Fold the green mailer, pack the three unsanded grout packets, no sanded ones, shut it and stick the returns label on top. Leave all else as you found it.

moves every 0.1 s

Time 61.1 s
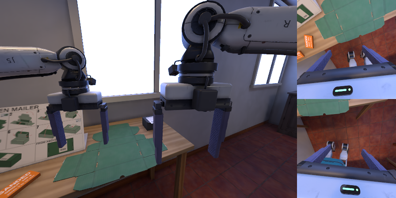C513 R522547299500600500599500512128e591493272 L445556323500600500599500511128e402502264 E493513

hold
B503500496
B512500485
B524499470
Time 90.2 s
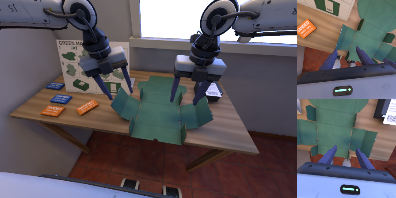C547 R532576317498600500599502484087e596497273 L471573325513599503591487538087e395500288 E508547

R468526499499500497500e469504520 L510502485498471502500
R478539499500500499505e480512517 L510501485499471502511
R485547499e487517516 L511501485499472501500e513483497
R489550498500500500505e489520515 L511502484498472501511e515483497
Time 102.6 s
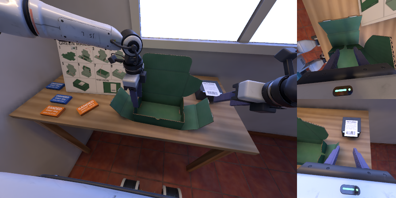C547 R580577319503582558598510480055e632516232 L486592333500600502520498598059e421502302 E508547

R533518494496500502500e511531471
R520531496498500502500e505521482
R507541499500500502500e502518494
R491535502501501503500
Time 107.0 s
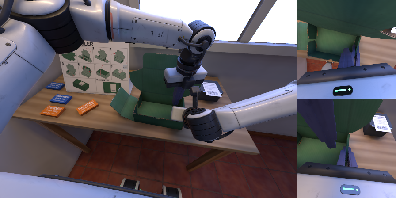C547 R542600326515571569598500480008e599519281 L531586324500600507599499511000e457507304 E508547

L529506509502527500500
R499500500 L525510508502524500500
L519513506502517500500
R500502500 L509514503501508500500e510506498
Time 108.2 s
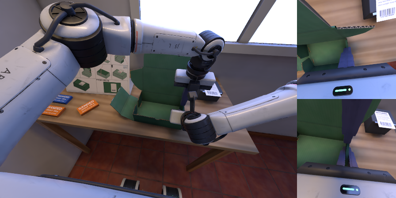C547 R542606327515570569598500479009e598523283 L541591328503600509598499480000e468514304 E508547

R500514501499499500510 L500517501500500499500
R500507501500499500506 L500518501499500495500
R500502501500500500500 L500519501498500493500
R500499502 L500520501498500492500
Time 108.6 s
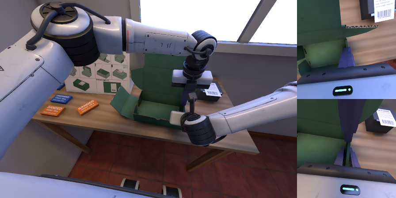C547 R541607326514571569598500480016e599524283 L541591328511599507597490479000e463514305 E508547

R501496502 L499520501499499494500
R501496502 L498520501499499498500
R501497502
R501497502
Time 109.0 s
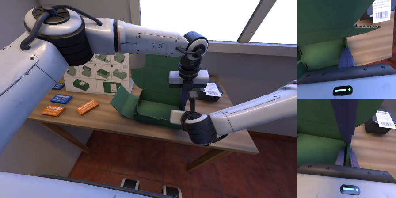C547 R542605326514571569598500480015e599523283 L541591328517598505597484480000e458515307 E508547

hold
hold
hold
hold
hold
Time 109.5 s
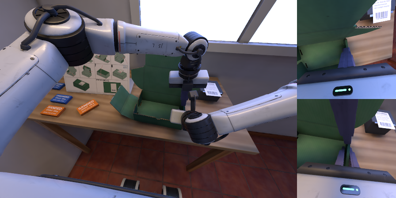C547 R542604326514571569598500480015e599523282 L541591328517598505597484480000e458515307 E508547

hold
R501502502 L498519501
hold
hold
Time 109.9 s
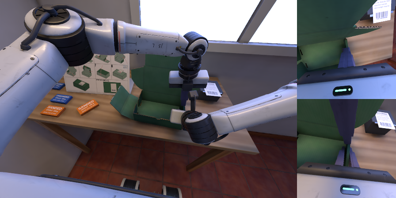C547 R542604326514571569598500480015e599523282 L541591328517598505597485480000e458515307 E508547

hold
hold
L498506501502500509500
L496492502504500515500
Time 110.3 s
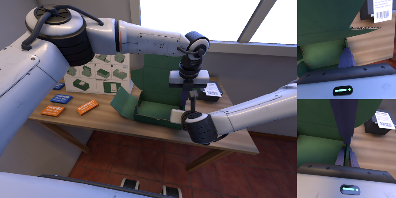C547 R542605326515571569598500480015e599523282 L541591328512599505597489479000e461514305 E508547

L485477504504499511500
L468467506504499503513
L454475509505499499500
L448488510507500498523
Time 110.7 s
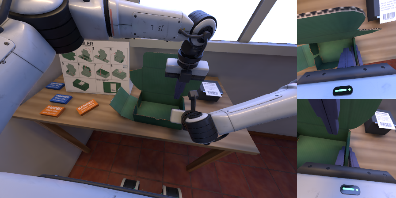C547 R542604326514571569598500480015e599522282 L529580330504599512598499480010e454506304 E508547

L446494511508500498500e440483499
L445495511508499497510e441486494
L445495511508499497500
L445495510508500498511
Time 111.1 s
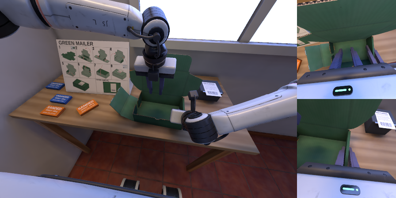C547 R542605326514571569598500480015e599522282 L505578335508596525598497480033e427500302 E508547

L445495511508500498500
L445495511508500498510
R500500500 L445495511508499498500e445506475
L445495511508499498500e447510471
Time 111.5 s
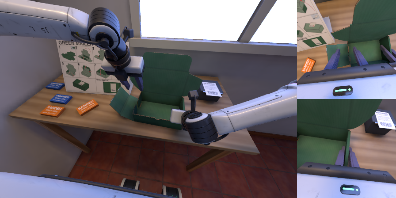C547 R542605326514571569598500480015e599522282 L480575339512592537598495480054e401502293 E508547

L446498511507499497500e448517468
L445502511506499497500e451524466
L445504511506499497500e455528463
L447505510505500497503e460531461
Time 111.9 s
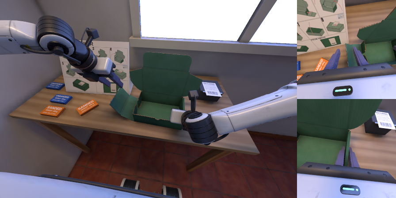C547 R542605326514571569598500480015e599522282 L456575344517587547598492480054e379512277 E508547

L455512509505500497500e469531465
L465523507503499497500e479527473
L482537504502499497500e489519485
L499545501500499497500
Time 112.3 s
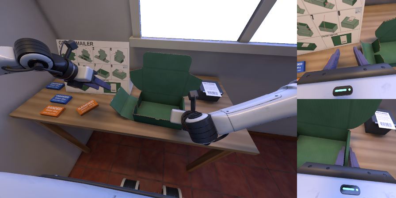C547 R542605326514571569598500480015e599522282 L442585347522583551597487480057e369524266 E508547

L521526496501499495500
L539500492502499493500
L546484489503499494500
L546481490504499496500
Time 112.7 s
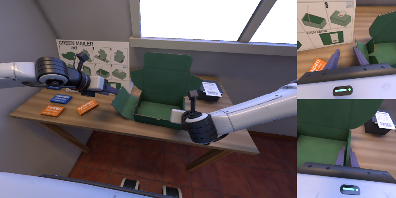C547 R542605326514571569598500480015e599522282 L455589344527580554596480481057e372523272 E508547

L546483490505500498500
L545488490505500499500e527482531
L540496491504499499500e528485530
L535504493504499499500e529494529
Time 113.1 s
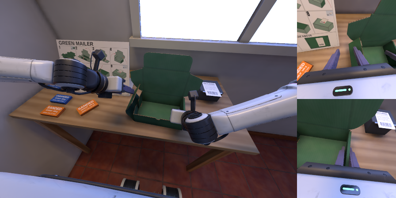C547 R542605326514571569598500480015e598522282 L474583340528575560596480480057e383516285 E508547

L532511493504499499500e528500528
L529515493504500499500e529505526
L525516494504500499500e527508523
L520516495503499500491
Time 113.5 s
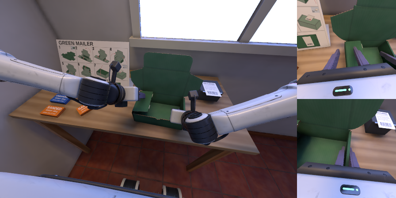C547 R542605326514571569598500480015e598522282 L487589338529570565596479480057e396518296 E508547

L512517497503500504500
L504518499502500509480
L498518501502500512500
L495516502502500512479
